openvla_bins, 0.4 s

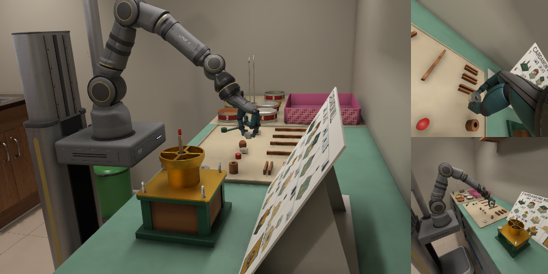R 125 -12 1041, 5 96 29, 77 14 -62, 11, tips 13 23 104, 13 56 105, 6 37 53. Base. Camera 1203, -6 -96 -29

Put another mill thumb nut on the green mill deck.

104 104 71 126 84 114 0 128 128 128 128 128 128 128 128 128 128 128 128
